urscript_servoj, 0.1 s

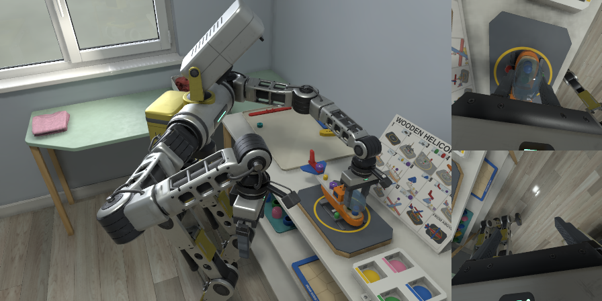R joints 135 82 -107 110 106 -114 30, 331 -399 340, 0 0 -100, 0 -100 0, 110. L joints 89 0 -100 47 96 -82 -6, 559 13 130, 0 0 -100, -78 -62 0, 49. Torso joints 391. Base. Camera 476 -904 917, -30 77 -57, 94 34 -4
servoj([2.3629, 1.4301, -1.8596, 1.9144, 1.8537, -1.9973, 0.5304]) # right
rq_move(0) # right
servoj([1.5514, 0.0082, -1.7433, 0.8167, 1.6793, -1.4330, -0.0982]) # left
rq_move(141) # left
set_torso([0.391])
set_base([0.000, 0.000, 0.0000])

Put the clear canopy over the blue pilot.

servoj([1.5390, 0.0059, -1.7448, 0.8115, 1.6719, -1.4240, -0.0997]) # left
rq_move(155) # left
set_base([0.000, 0.000, 0.0003])
